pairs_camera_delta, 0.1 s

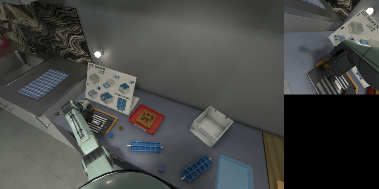R -409 141 982, 0 67 74, -5 -74 67, 36, tips 19 28 149, 31 84 150, 8 83 150, -13 48 80. Base. Head -18 47. Camera 881, 0 -68 -73

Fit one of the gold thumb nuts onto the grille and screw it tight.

position x=-1 y=+7 z=-5 rotation rx=-0.6 ry=-5.1 rz=-5.5 grip=-1 thumb thumb_x=+0 thumb_y=+0 thumb_z=+0 index index_x=+0 index_y=+0 index_z=+0 middle middle_x=+0 middle_y=+0 middle_z=+0 ring ring_x=+0 ring_y=+0 ring_z=+0 | base forward=+0 left=+0 turn_left=+0.0 | head pan=+0.1 tilt=+0.0
